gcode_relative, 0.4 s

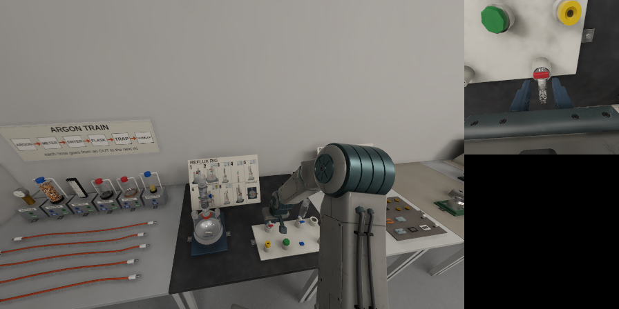R 520 120 73, 23 11 -97, -40 92 1, 34. Base. Camera 10 174 762, 82 23 -53, 27 -96 0

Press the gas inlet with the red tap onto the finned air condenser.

G91 G1 X0.5 Y1.5 Z-2.7 A-0.5 B-0.1 C0.0 S0.2
